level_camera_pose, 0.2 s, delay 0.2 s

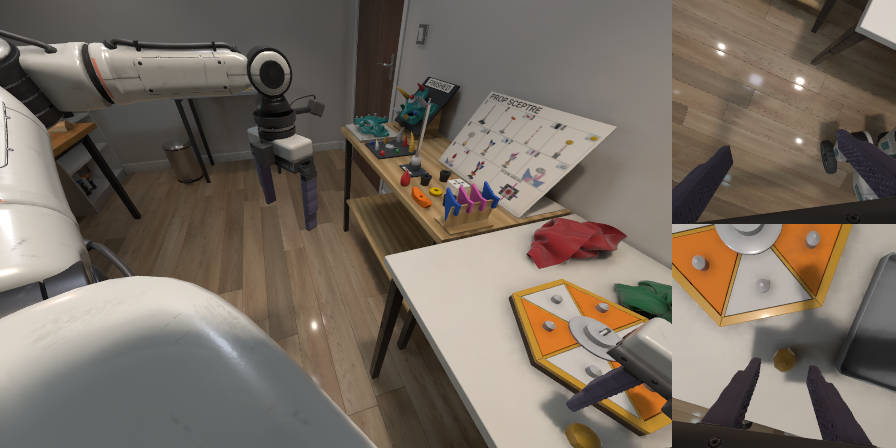R 353 405 67, 0 100 0, 44 0 -90, 57. L -102 316 425, 0 100 0, 74 0 -67, 128. Base. Camera 468, 0 64 77, 100 0 0
R588601267500600500544500410057 L475579356500600500574500433128 B500500500

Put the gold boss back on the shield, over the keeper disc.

R589609267500600500544500410057
